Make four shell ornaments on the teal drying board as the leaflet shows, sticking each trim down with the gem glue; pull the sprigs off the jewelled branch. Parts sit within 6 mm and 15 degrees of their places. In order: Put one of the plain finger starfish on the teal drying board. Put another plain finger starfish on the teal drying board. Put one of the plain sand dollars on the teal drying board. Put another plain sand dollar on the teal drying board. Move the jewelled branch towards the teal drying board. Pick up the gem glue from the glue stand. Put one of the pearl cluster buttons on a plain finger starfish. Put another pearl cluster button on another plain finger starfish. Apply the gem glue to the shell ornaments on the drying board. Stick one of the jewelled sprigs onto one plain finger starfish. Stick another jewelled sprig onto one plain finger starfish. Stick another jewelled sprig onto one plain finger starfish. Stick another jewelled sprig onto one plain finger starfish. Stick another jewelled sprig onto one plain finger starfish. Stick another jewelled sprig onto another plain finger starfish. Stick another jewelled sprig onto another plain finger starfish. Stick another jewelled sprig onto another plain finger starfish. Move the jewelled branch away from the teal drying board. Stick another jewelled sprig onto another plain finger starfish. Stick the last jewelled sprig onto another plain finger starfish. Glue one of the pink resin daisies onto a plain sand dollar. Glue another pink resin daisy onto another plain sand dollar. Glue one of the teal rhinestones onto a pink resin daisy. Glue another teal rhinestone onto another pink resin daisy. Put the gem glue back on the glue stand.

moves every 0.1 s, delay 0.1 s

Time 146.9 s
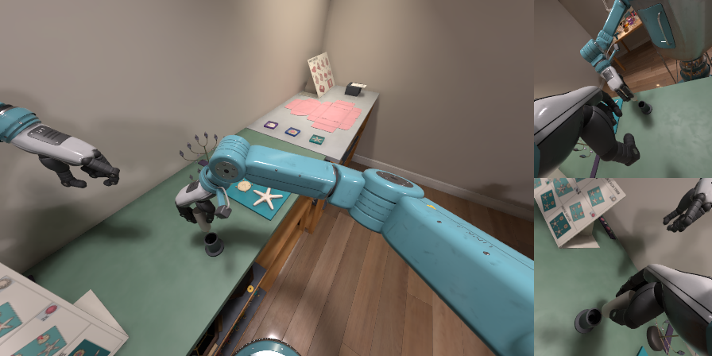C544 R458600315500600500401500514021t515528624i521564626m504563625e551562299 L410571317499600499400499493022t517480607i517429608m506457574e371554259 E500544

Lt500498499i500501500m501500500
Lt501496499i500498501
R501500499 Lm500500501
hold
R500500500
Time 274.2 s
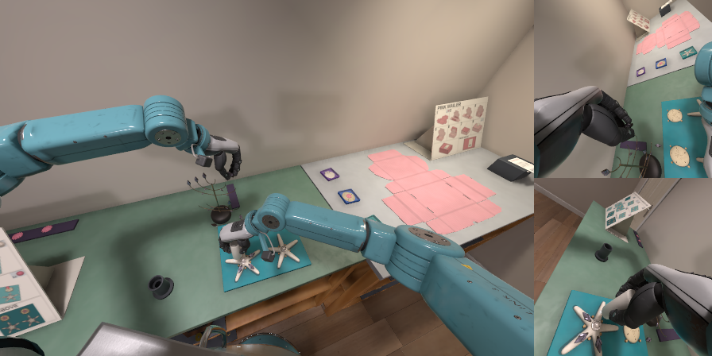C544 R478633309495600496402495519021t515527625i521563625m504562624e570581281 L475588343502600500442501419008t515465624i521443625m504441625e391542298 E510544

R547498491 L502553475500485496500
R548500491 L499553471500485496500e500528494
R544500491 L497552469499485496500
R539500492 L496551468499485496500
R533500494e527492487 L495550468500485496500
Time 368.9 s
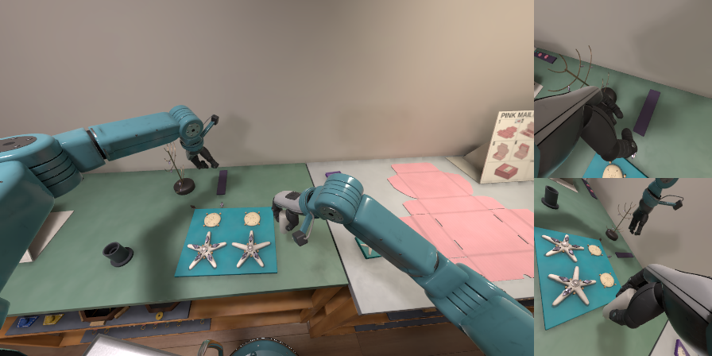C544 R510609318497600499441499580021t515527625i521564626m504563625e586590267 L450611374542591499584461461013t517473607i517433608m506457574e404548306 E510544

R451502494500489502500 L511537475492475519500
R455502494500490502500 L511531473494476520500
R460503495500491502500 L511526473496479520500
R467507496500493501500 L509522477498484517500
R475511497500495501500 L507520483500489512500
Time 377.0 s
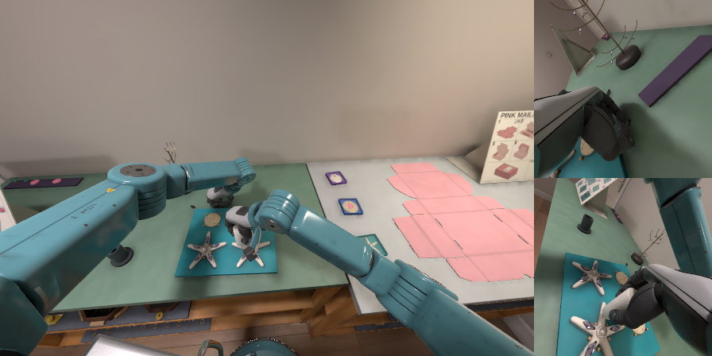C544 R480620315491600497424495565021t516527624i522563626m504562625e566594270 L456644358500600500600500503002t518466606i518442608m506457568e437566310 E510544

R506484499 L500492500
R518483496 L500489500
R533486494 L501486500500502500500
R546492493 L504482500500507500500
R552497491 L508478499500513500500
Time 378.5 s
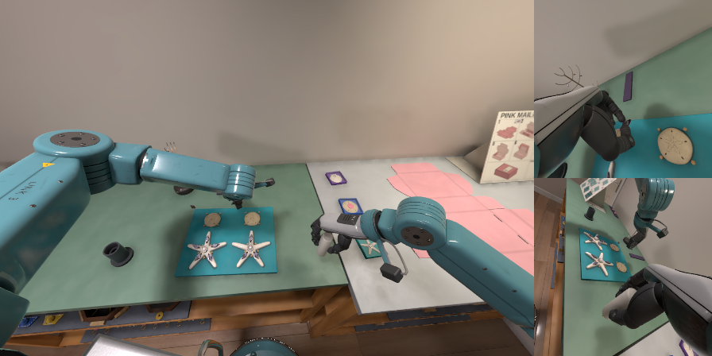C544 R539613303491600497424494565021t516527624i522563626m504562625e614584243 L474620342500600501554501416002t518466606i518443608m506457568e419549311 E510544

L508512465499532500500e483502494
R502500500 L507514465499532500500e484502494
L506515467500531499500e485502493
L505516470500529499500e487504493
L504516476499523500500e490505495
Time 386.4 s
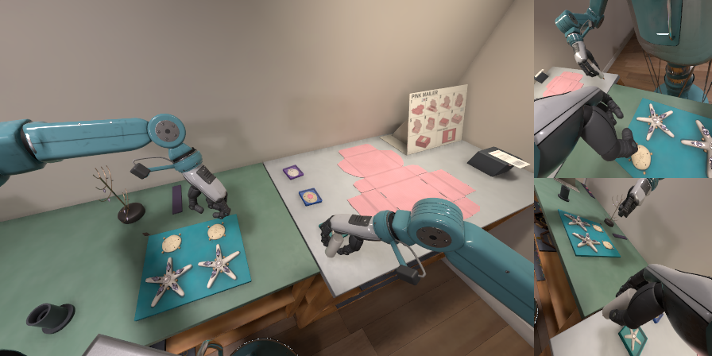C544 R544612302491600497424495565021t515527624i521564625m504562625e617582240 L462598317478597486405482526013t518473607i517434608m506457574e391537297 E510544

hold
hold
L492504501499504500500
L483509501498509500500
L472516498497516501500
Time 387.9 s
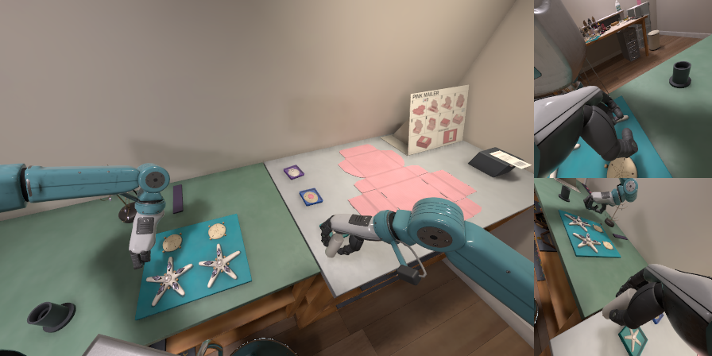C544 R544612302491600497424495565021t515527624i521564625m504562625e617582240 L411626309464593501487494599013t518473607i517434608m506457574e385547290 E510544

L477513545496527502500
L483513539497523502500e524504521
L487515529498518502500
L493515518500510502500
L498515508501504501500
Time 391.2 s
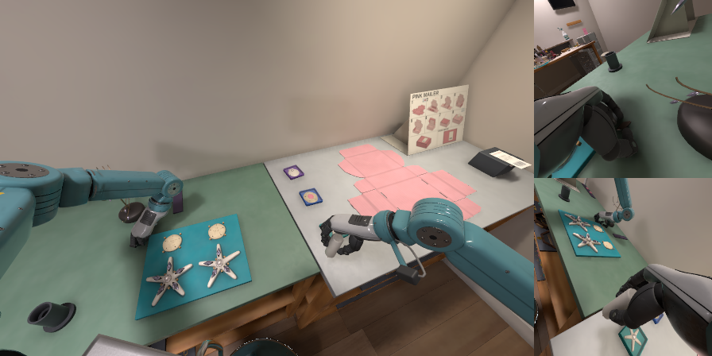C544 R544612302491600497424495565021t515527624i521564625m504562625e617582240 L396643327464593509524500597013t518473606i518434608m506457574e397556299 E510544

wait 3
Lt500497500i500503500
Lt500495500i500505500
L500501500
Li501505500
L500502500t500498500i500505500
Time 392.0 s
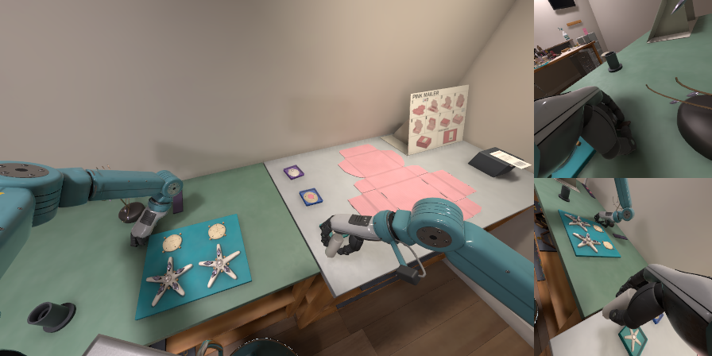C544 R544612302491600497424495565021t515527624i521564625m504562625e617582240 L396643327463593509524500597006t517469606i518438608m506457574e397556299 E510544

Li500505500
Lt500498500i500505500
Lt500497500i500502500
L500501500t500500499i500501499
Lt500500499m500500497
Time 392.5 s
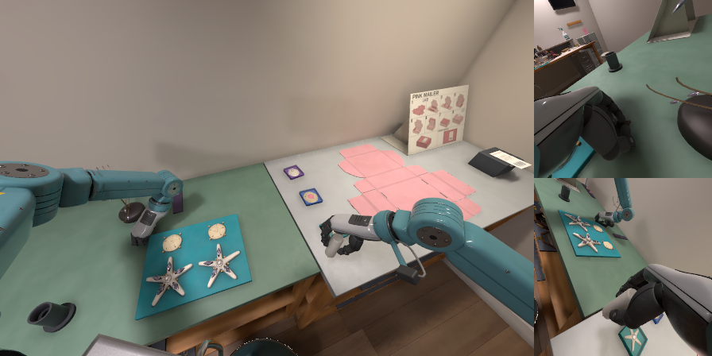C544 R544612302491600497424495565021t515527624i521564625m504562625e617582240 L396643327463593509524500597002t518467606i518443608m506457574e397556300 E510544

Lt500499499i500503499
Li500502500m500500497
Lm500500497
hold
hold
L500497500
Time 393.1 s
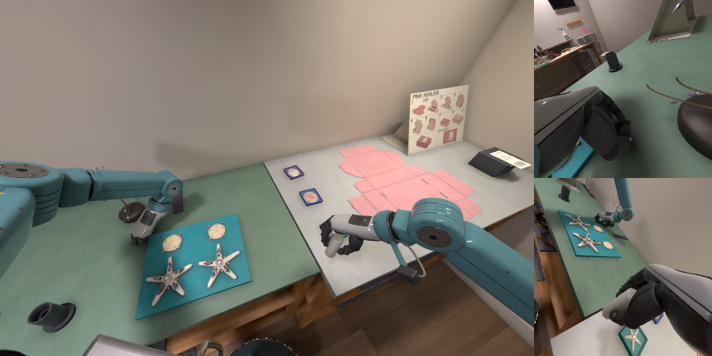C544 R544612302491600497424495565021t515527624i521564625m504562625e617582240 L396643327464593509524500597002t518466606i518443608m507457569e397556299 E510544

L499493500
L500491500
L501490500500500499500
L505486501502498497500t500498500i500503499
L510480501505496495500
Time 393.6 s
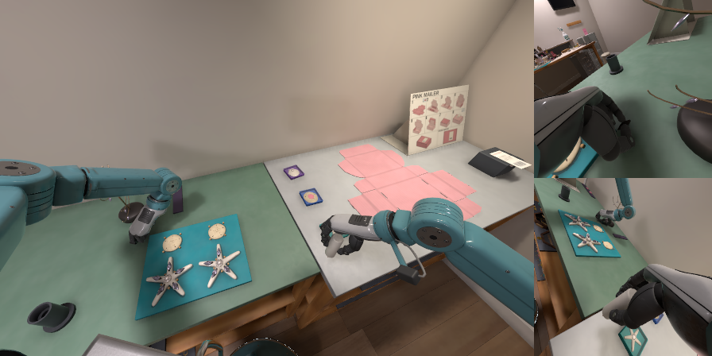C544 R544612302491600497424495565021t515527624i521564625m504562625e617582240 L396640327464593509524500597002t518466606i518443608m507457569e395554299 E510544

L518473502509492492500
L527467503512489488500
L536463505515487484500
L543462505517486483500
L549465506518485482500e485485484
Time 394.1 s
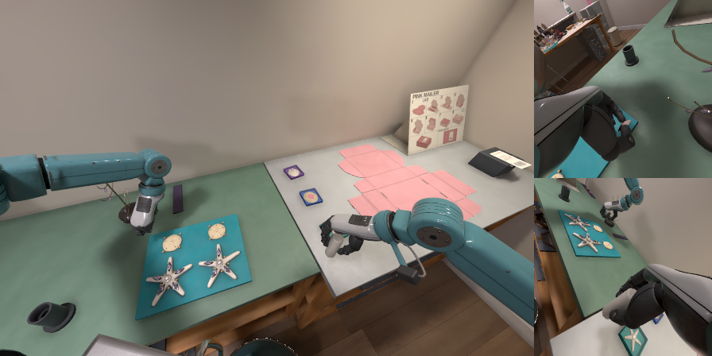C544 R544612302491600497424495565021t515527624i521564625m504562625e617582240 L411622329482595525503475597001t518467607i519444608m507457569e384544290 E510544

L553471507518484481500e490488489
L556480507518484481500
L557488507518485481500t500497498
L555496507517486483500
L551503507515487484500
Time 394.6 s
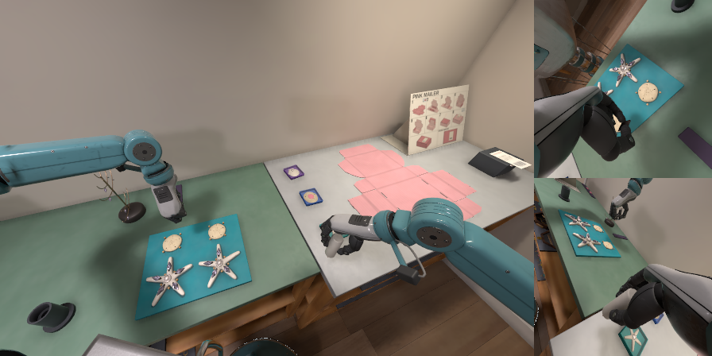C544 R544612302491600497424495565021t515527624i521564625m504562625e617582240 L441610334501584554465450579001t518466607i519444608m507457569e381542287 E510544

L544506506513490486500
L536507504511492489500
L527506502508494491500
L519505502506496494500
L510503501503498497500
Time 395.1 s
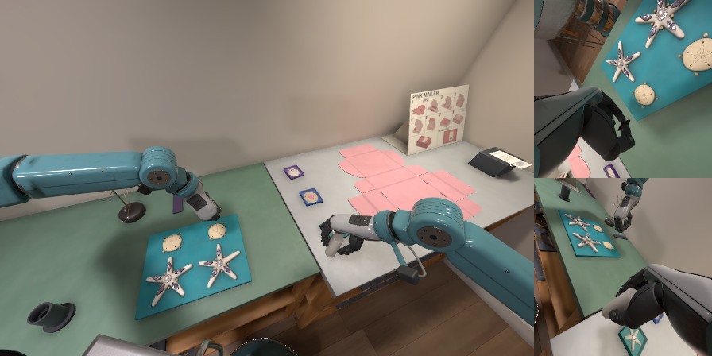C544 R544612302491600497424495565021t515527624i521564625m504562625e617582240 L460612336506572569443446562001t518466606i519444608m507457569e384546290 E510544

L504502500
hold
hold
B499500501
B490500505
B475499511
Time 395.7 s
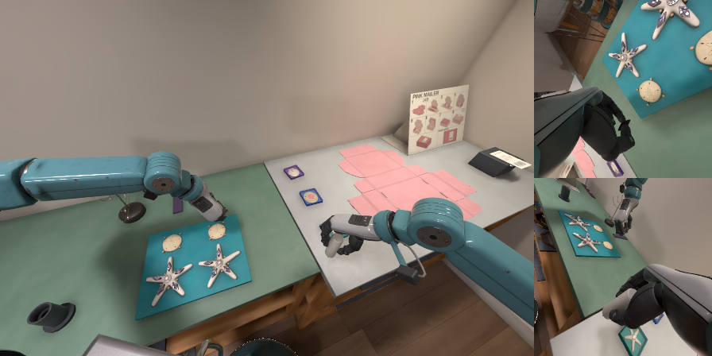C544 R544612302491600497424495565021t515527624i521564625m504562625e617582240 L463613337507570571441446559001t518466606i519444608m507457569e385547290 E510544

B462499518
B456498521
B458498520
B469499515
B485500507
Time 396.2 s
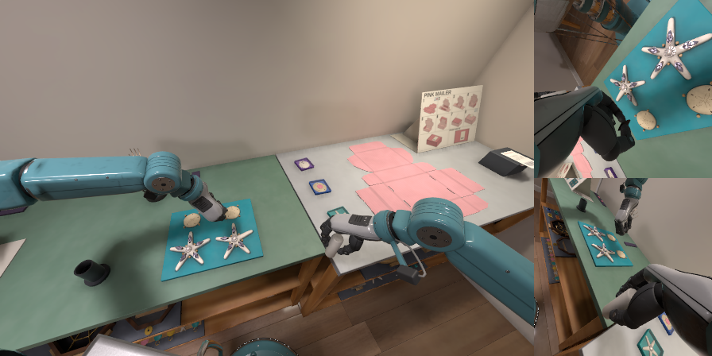C544 R544612302491600497424495565021t515527624i521564625m504562625e617582240 L463613337507570571441446559001t518466606i519444608m507457569e385547291 E510544

L500501503500500500500
hold
hold
hold
L500500499
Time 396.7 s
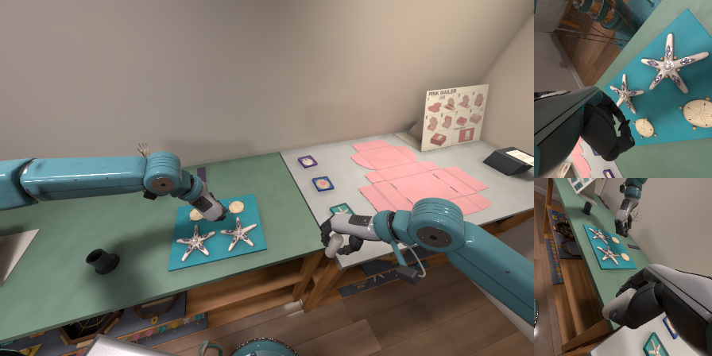C544 R544612302491600497424495565021t515527624i521564625m504562625e617582240 L462613337507570571441446559001t518466606i519444608m507457569e385547290 E510544

hold
hold
hold
R501494504500498500500 L508502498503498497500
R502487508501495499500 L517505496506495494500
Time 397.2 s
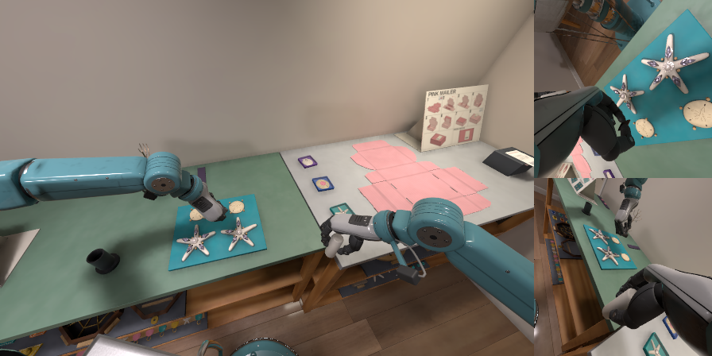C544 R544612302491600497424495565021t515527624i521564625m504562625e617582240 L463613337507570571441446559001t518466606i519444608m507457569e385547291 E510544

R502479513501492498500 L527507493510492491500
R503473517501490498500 L536509490513489488500
R504467521501488498500 L544511488516487485500e519548503
R505464523502486497500 L549512487518486483500e527562500
R504464522502486497500 L551512487519485481500
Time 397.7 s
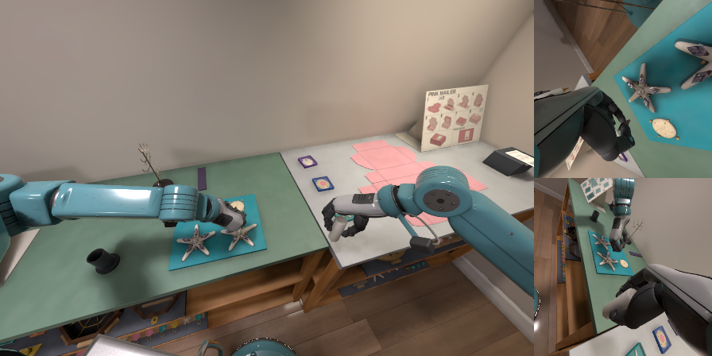C544 R546600310494600498415496553021t515527624i521564625m504562625e615577250 L478617333505553584423449537001t518466606i519444608m507457569e390560293 E510544

R504466520501487498500 L553511487520485481500
R504470518501489498500 L553511487520484481500
R503475515501491498500 L553512487520484481500
R502482512501493498500 L551512487519485482500e562549472
R502487509501495499500 L548512488518486484500e563536473
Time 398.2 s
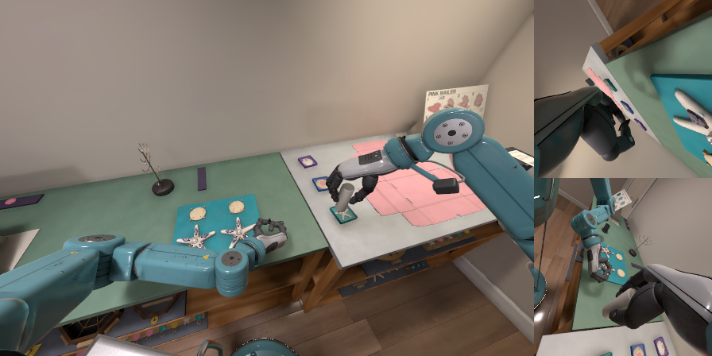C544 R548583320499600499405499532021t515527624i521564625m504562625e610567265 L506621327492522597404474497000t518466606i519444608m507457569e416595285 E510544

R501493505 L540512490515489487500e555525476
R500497501 L531513492512492490500e545515481
L518514495507495494500
L508513498503498497500
L502510499
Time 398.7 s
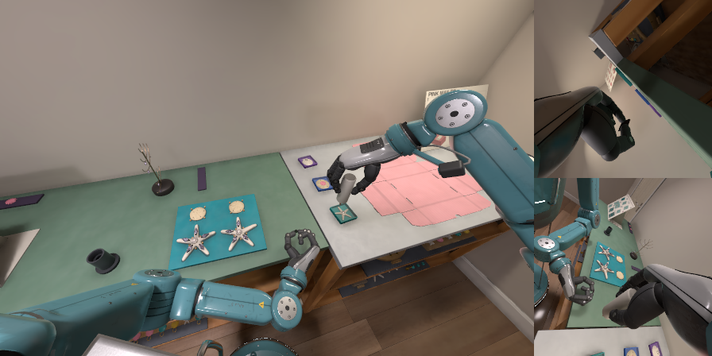C544 R548580323500600500404500528021t515527624i521564625m504562625e608565268 L524627322476502597403499476000t518466606i519444608m507457569e442607274 E510544

L500506500
hold
hold
L500500500
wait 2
L500505500
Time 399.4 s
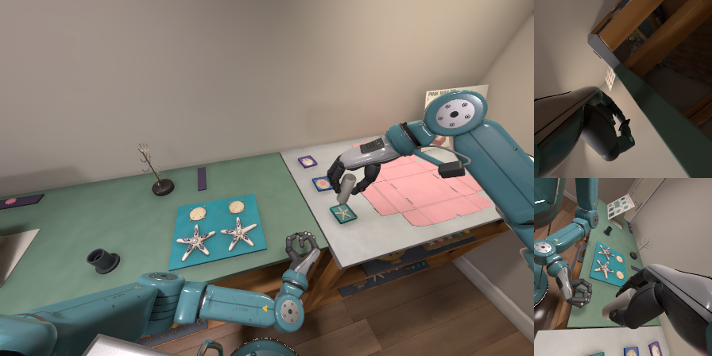C544 R548580323500600500404500528021t515527624i521564625m504562625e609565268 L524630322475502597403500475001t518466606i519444608m507457569e443608273 E510544

L500511500
L500514500
L500513500
hold
L500503500
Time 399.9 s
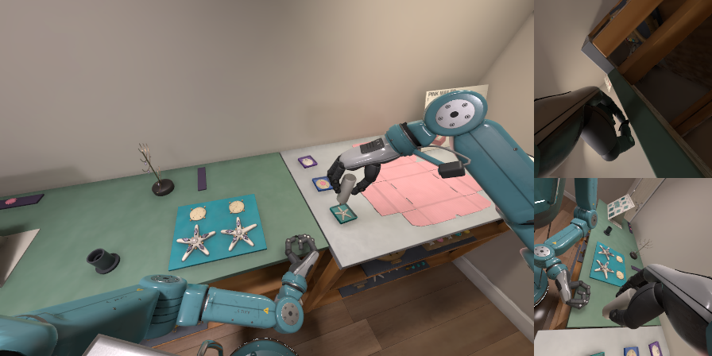C544 R548580323500600500404500528021t515527624i521564625m504562625e609565268 L524635322475502597403500475001t518466606i519444608m507457569e445609271 E510544

hold
hold
hold
L500501500
L500503499
L500505499
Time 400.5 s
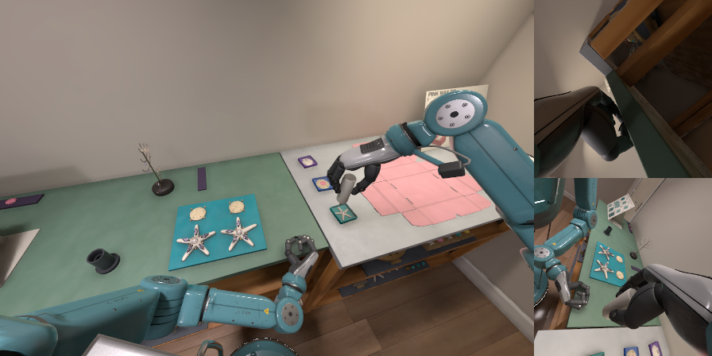C544 R548580323500600500404500528021t515527624i521564625m504562625e609565268 L524636322475502597403500475001t518466606i519444608m507457569e445609271 E510544

L500505500
L500505500
L500504500
hold
L500501500
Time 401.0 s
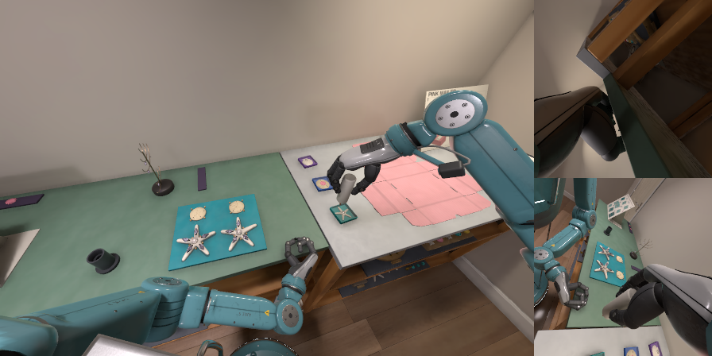C544 R548580323500600500404500528021t515527624i521564625m504562625e609565268 L524638322475502597403500475001t518466606i519444608m507457569e446609270 E510544

hold
hold
Lt501498499i500502500
L500500500t500499500i500501500
Lt500501500i500499500
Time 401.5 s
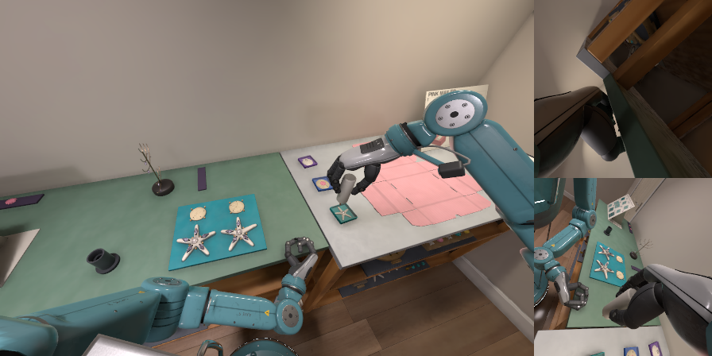C544 R548580323500600500404500528021t515527624i521564625m504562625e609565268 L524639322475502597403500475001t517466606i519444608m507457569e446609270 E510544

Lt500502500i500498500
Lt500502500i500497500
Lt500503500i500497500
Lt500505500i499493499m500500501
Lt500503500m500500503
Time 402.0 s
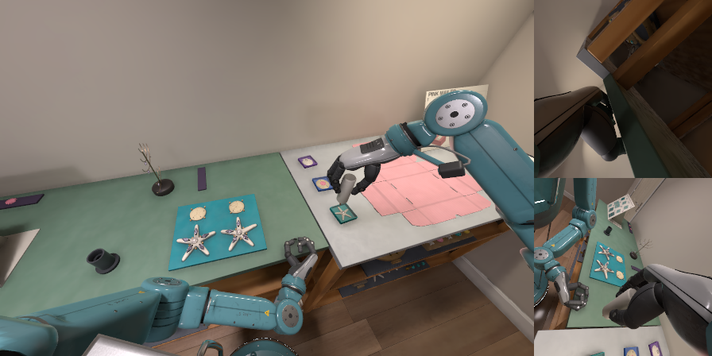C544 R548580323500600500404500528021t515527624i521564625m504562625e609565268 L524639322475502597403500475005t517469606i518441608m506457569e446609270 E510544

Lm500500504
Lm500500504
hold
L501499500
L502497496
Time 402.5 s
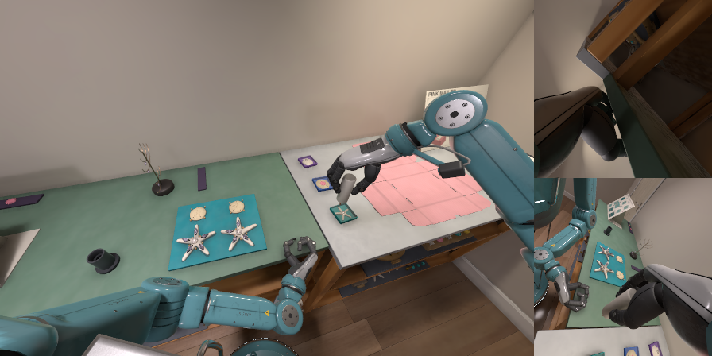C544 R548580323500600500404500528021t515527624i521564625m504562625e609565268 L524638322475502597403500475011t517471607i518435607m507457574e446609270 E510544

L502493491
L503486488
L503479490
L502480493
L501485496e498499504
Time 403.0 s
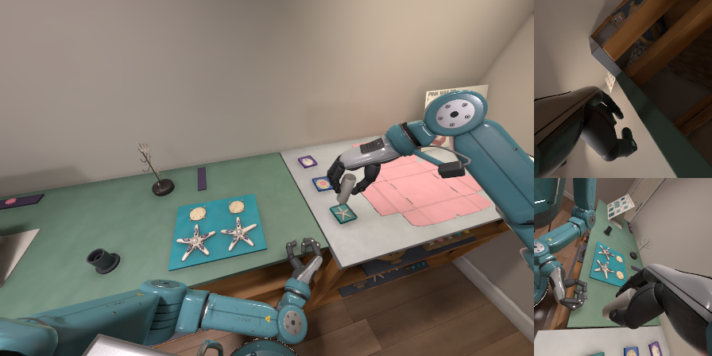C544 R548580323500600500404500528021t515527624i521564625m504562625e609565268 L526631317475502597403500475011t517471607i518435607m507457574e445609269 E510544

L500490498e499498504
L500495500
hold
L500500500
hold
hold
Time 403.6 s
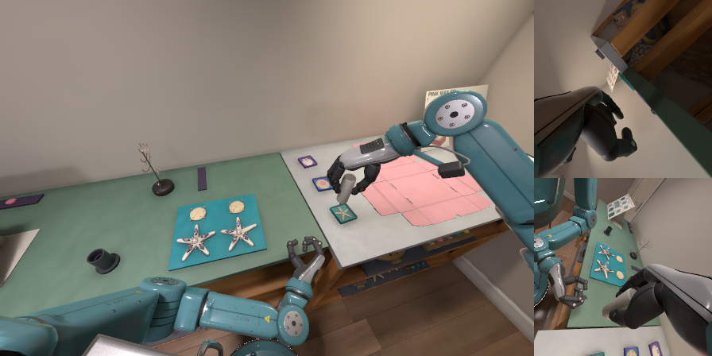C544 R548580323500600500404500528021t515527624i521564625m504562625e609565268 L526628317475502597403500475011t517471607i518435607m507457574e444609270 E510544

hold
L502500503494502501500t500501500i500498501
L504500506488505503500
L507499509481508504500i500499500
L508498511476511504500e489489521
L509497512473513504500e491484529
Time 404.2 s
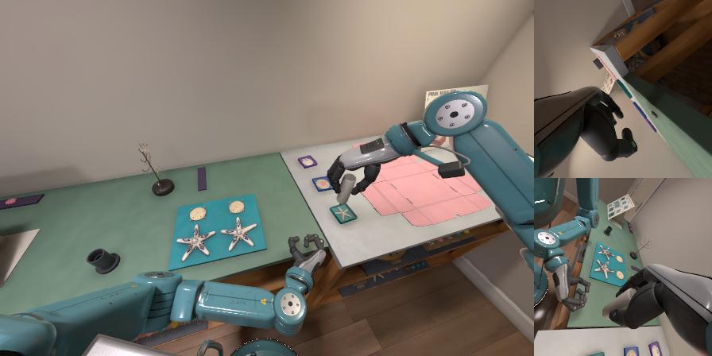C544 R548580323500600500404500528021t515527624i521564625m504562625e609565268 L528629320483522596402491485012t517472607i518434608m506457574e442608273 E510544

L510498513471513505500
L510499514470513506500
L509500514470513506500
L503503509470513505500
L496505504470513505500
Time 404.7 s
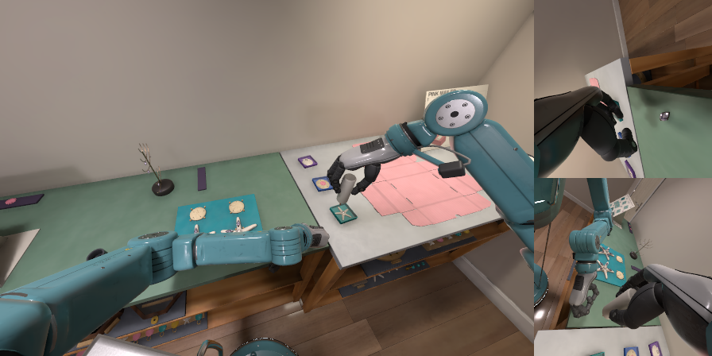C544 R548580323500600500404500528021t515527624i521564625m504562625e609565268 L534630326501571571404481521012t517472607i518434608m506457574e440593293 E510544

L491504499470513505500
L488503496470512506500
L487502495470512506500
L487503494470513506500
L489504495473511505500
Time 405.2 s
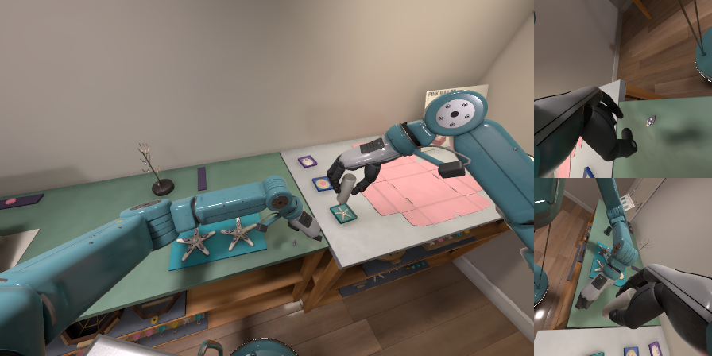C544 R548580323500600500404500528021t515527624i521564625m504562625e609565268 L529632323504596529413489548012t517472607i518434608m506457574e439583301 E510544

L492506495478509504500
L495507496486506503500
L497509497492503502500
L498507499
L499504499
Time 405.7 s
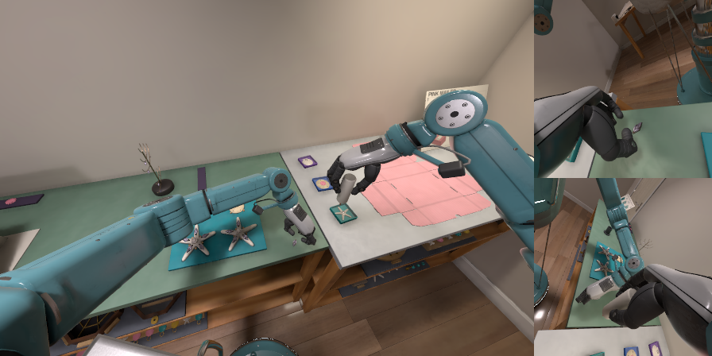C544 R548580323500600500404500528021t515527624i521564625m504562625e609565268 L525636319500600500420500560012t517472607i518434608m506457574e447581303 E510544

L499502500500500500500
hold
hold
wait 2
L500499502500494500500
L499499503500488500500
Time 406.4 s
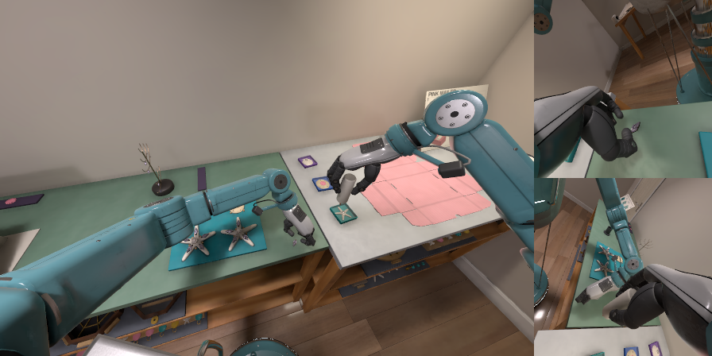C544 R548580323500600500404500528021t515527624i521564625m504562625e609565268 L525637319500600500420500561012t517472607i518434608m506457574e447582302 E510544

L499500503500487500500
L499501503500489500500
L499500502500494500500
L499500501500497500500
hold
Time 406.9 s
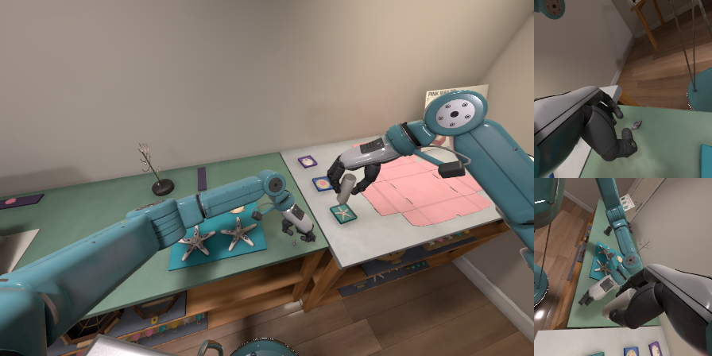C544 R548580323500600500404500528021t515527624i521564625m504562625e609565268 L525636321500600500410500544012t517472607i518434608m506457574e442583301 E510544

hold
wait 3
L500501500
L500503499
L499505498
L499506498
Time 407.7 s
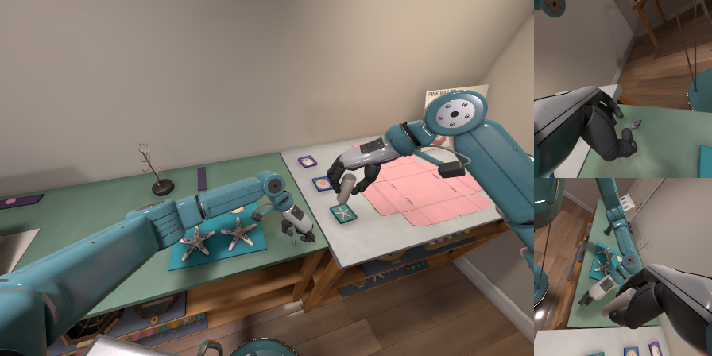C544 R548580323500600500404500528021t515527624i521564625m504562625e609565268 L525637321500600500410500544012t517472607i518434608m506457574e442584301 E510544

L499506498
L499505498
L499505498501501500500
L499505498
L499505498
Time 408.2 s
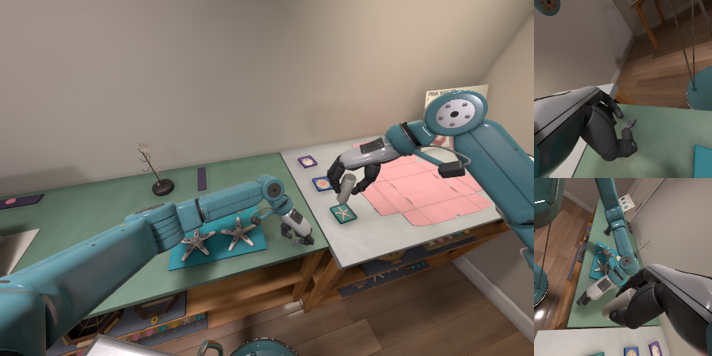C544 R548580323500600500404500528021t515527624i521564625m504562625e609565268 L524640320500600501410500544012t517472607i518434608m506457574e442585300 E510544

L499505499
L500506500
L500506500
L500505499
L500505499
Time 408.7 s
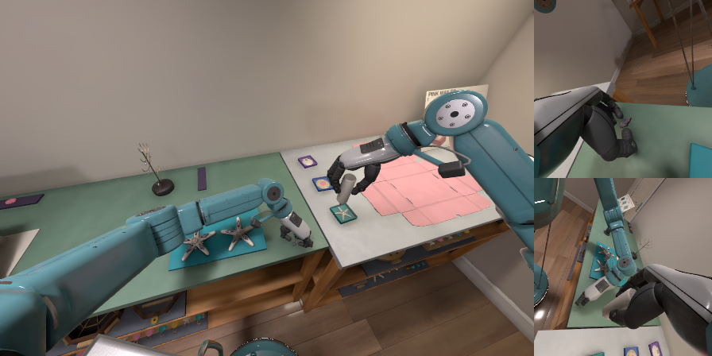C544 R548580323500600500404500528021t515527624i521564625m504562625e609565268 L524643319500600501410500545012t517472606i518434607m506457574e442586299 E510544

L500500500
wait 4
Li499499501
Lt500498500i499501501
Lt500495500i500504501
Li500505500
Li500505500
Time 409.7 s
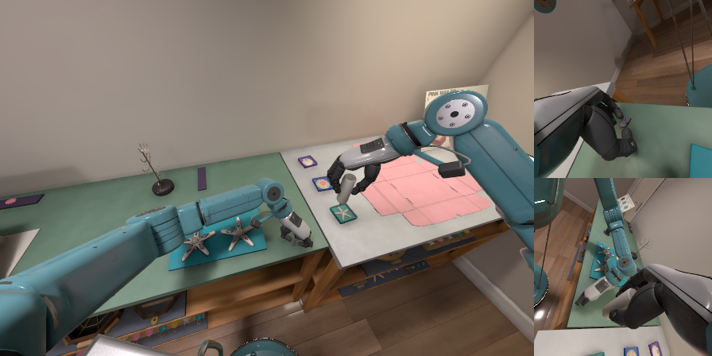C544 R548580323500600500404500528021t515527624i521564625m504562625e609565268 L524643319500600501410500544010t517471606i517435608m506457574e442586299 E510544

Lt500498500i500505500
Li500505500
Lt500498500i500505500
Lt500497500i500505500
Lt500501500i500501500
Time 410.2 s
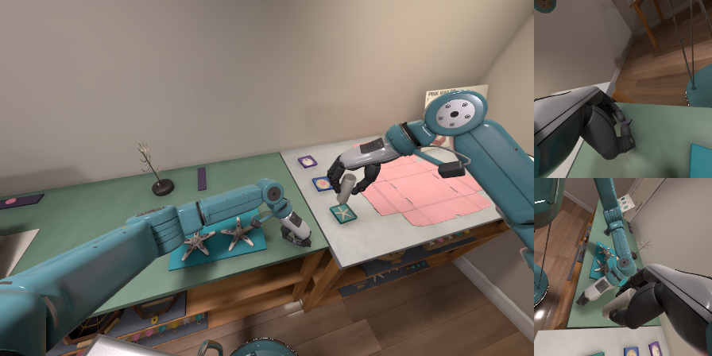C544 R548580323500600500404500528021t515527624i521564625m504562625e609565268 L524643319500600501410500544002t517466607i518442608m507457574e442586299 E510544

Lt500500499i500501499m500500499
Lm500500497
Lt501497499i501503499
Lm500500497
Lm500500497
